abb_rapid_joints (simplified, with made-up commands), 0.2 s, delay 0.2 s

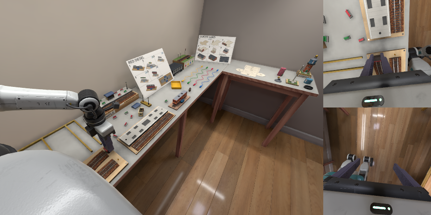R joints -9 135 35 111 139 -90 39, 345 -274 376, 0 0 -100, 0 -100 0, 128. L joints 69 101 -93 123 -100 68 23, 275 459 38, 1 0 -100, 0 -100 0, 25. Torso joints 321. Base. Head 37 39. Camera 138 52 554, 62 47 -63, 60 -80 0
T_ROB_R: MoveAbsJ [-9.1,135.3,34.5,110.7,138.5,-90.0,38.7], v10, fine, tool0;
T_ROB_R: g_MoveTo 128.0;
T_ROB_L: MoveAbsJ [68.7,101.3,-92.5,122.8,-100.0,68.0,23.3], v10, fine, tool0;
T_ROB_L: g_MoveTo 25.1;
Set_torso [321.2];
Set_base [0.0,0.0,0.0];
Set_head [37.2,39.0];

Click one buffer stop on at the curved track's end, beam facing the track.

T_ROB_R: MoveAbsJ [-9.6,135.9,34.8,110.2,138.8,-89.9,38.7], v20, fine, tool0;
T_ROB_L: MoveAbsJ [67.2,99.8,-94.1,121.1,-101.2,65.2,23.5], v40, fine, tool0;
T_ROB_L: g_MoveTo 0.0;
Set_base [0.1,0.0,0.0];
Set_head [37.1,38.9];
